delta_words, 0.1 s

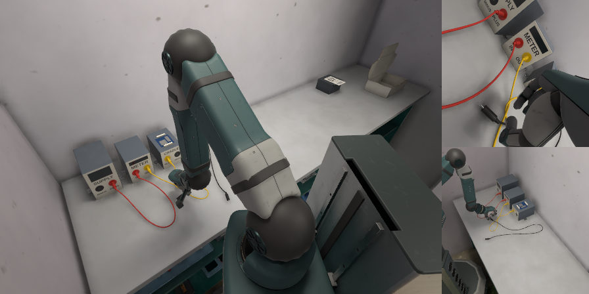R -140 714 564, 8 97 22, -75 -9 66, 8, tips 18 30 106, 18 62 108, 6 43 74. Base. Camera 758, 1 66 75, 100 -1 0

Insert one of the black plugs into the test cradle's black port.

R left 3 down 5 near 1 tipaway 9 ccw 7 tipright 2 close 3t500502500i501495500m500500500 B500500500
